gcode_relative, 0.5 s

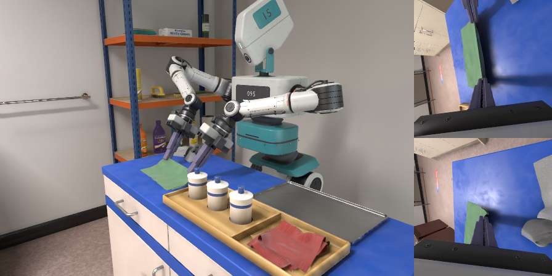R 533 -85 38, 58 10 -81, -81 6 -58, 2. L 548 108 38, 55 -25 -80, -81 6 -58, 2. Base. Camera 1114 934 404, -59 -77 -24, -79 61 -1

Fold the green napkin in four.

T1 G91 G1 X-21.4 Y1.7 Z-16.6 A0.0 B-2.5 C0.0 S0.0
T2 G91 G1 X-21.6 Y1.1 Z-16.2 A0.0 B-2.2 C0.0 S0.0
